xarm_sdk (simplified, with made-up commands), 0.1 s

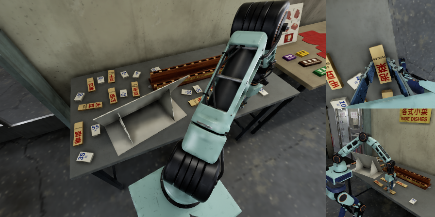R 232 -520 822, 1 0 -100, -100 9 -1, 41. Base. Camera -15 100 1459, 53 -29 -80, -48 -88 0
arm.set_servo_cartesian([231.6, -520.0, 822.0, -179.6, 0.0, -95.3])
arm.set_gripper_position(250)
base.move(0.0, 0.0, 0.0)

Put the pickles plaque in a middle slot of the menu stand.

arm.set_servo_cartesian([231.6, -520.0, 825.0, -179.5, -0.1, -95.3])
arm.set_gripper_position(181)
